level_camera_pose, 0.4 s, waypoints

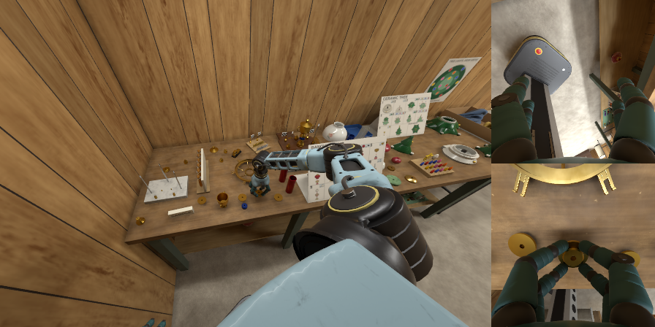R 69 695 492, 0 100 0, 98 0 18, 13, tips 20 -13 131, 19 15 131, -19 15 131, -19 -16 131. L -254 666 -57, 21 92 33, 4 -34 94, 112, tips 19 66 131, 19 -66 131, -19 -66 131, -19 66 131. Base. Head -42 45. Camera 1503, 0 71 71, 100 0 0
R517674373500600500598500518013t500500500i500500500m500500500r500500500 L437666236521592533504466594112t500500500i500500500m500500500r500500500 B500500500 E500500

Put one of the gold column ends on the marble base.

R523630378500600500600500507000t499510496i500484493m500483493r500517493
